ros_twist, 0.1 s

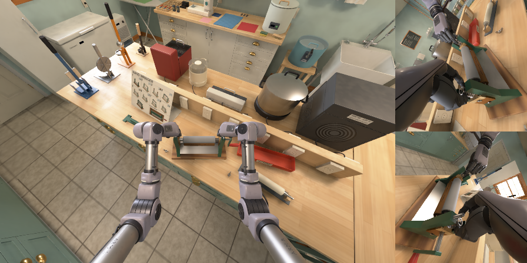R 597 -151 217, 34 0 -94, 20 98 7, 6, tips 14 32 124, 22 61 125, 5 43 71, -11 40 63, -27 38 57. L 596 132 217, 34 0 -94, -20 98 -7, 5, tips 14 -32 123, 22 -62 125, 5 -43 72, -11 -40 63, -27 -37 57. Base. Head 0 60. Camera 227 0 902, 50 0 -87, 0 -100 0

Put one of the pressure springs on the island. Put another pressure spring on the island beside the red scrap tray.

right_twist: {linear: {x: -0.001, y: 0.000, z: 0.036}, angular: {x: 0.00, y: 0.00, z: 0.00}}
right_gripper: {position: 0.000}
right_thumb: {thumb_x: 0.000, thumb_y: 0.000, thumb_z: 0.000}
right_index: {index_x: -0.001, index_y: -0.011, index_z: -0.003}
right_middle: {middle_x: 0.000, middle_y: 0.000, middle_z: 0.000}
right_ring: {ring_x: 0.000, ring_y: 0.000, ring_z: 0.000}
right_little: {little_x: 0.000, little_y: 0.000, little_z: -0.011}
left_twist: {linear: {x: -0.004, y: 0.000, z: 0.029}, angular: {x: 0.00, y: 0.00, z: 0.00}}
left_gripper: {position: 0.000}
left_thumb: {thumb_x: 0.000, thumb_y: 0.000, thumb_z: 0.000}
left_index: {index_x: 0.000, index_y: 0.000, index_z: 0.000}
left_middle: {middle_x: 0.000, middle_y: 0.000, middle_z: 0.000}
left_ring: {ring_x: 0.000, ring_y: 0.000, ring_z: 0.000}
left_little: {little_x: 0.000, little_y: 0.000, little_z: -0.012}
cmd_vel: {linear: {x: 0.000, y: 0.000}, angular: {z: 0.00}}
head: {pan: 0.00, tilt: 0.00}
